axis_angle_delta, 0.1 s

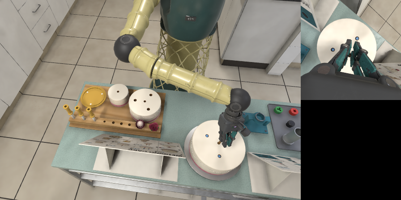R 831 217 190, 28 11 -95, 37 -93 0, 9. Camera 1182 -50 991, -53 -10 -84, -18 98 -1

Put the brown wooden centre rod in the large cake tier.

position: -0.1 -0.1 -1.5; gripper: 0.0
